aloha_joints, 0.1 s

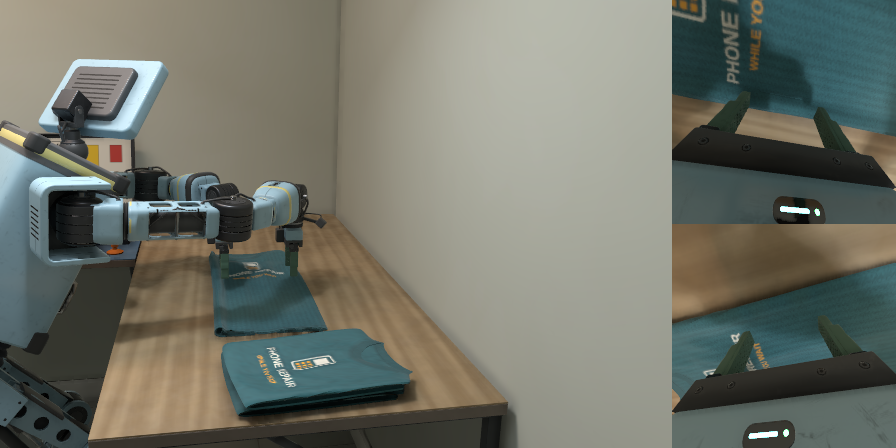R joints 117 19 -85 55 85 -91 -120, 665 -181 858, 0 0 -100, -42 -91 0, 90. L joints 117 -4 -87 75 84 -93 54, 495 -95 858, 1 1 -100, -42 -91 -1, 90. Torso joints 349. Base. Camera -315 -1692 1425, 58 78 -24, 80 -60 3
[2.034, -0.072, -1.513, 1.302, 1.468, -1.617, 0.936, 0.82, 2.048, 0.336, -1.479, 0.955, 1.480, -1.596, -2.096, 0.82, 0.349, 0.000, 0.000, 0.000]

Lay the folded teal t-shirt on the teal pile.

[2.030, -0.088, -1.514, 1.284, 1.458, -1.609, 0.953, 0.82, 2.045, 0.322, -1.480, 0.928, 1.477, -1.591, -2.127, 0.82, 0.349, 0.000, 0.000, 0.000]
